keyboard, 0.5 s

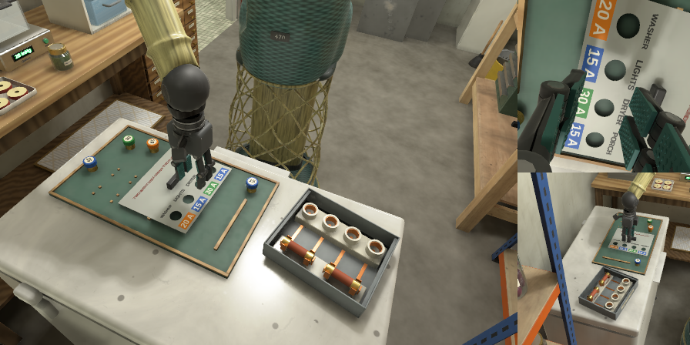R -112 592 537, -1 100 -1, -90 0 44, 44. Base. Camera 694, 5 73 68, 100 -7 0

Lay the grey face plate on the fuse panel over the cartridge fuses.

> a52 f1 w33 q2
